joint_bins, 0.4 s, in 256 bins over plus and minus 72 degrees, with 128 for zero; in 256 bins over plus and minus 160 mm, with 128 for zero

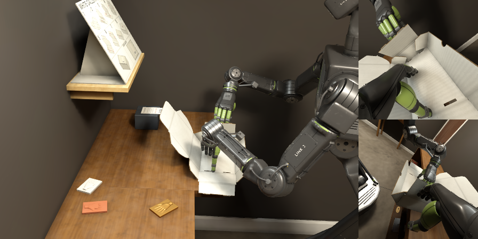R joints 29 39 -24 97 84 -87 -59, 433 -185 897, 0 10 -100, 3 99 10, 73, tips 15 3 124, 21 91 125, 4 92 126, -12 92 121, -27 94 108. L joints 27 12 -35 90 50 -76 -41, 447 5 815, 1 -3 -100, -23 97 -3, 96, tips 16 12 122, 21 -106 124, 4 -106 125, -13 -107 122, -28 -104 102. Torso joints 458. Base. Camera 205 1295 1593, 26 -87 -42, -95 -30 3

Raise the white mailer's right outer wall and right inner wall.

128 130 130 129 130 127 129 202 128 128 128 128 128 128 128 128 128 128 128 128 128 128 128 128 128 128 128 128 128 128 234 128 128 128 128 128 128 128 128 128 128 128 128 128 128 128 128 128 128 128
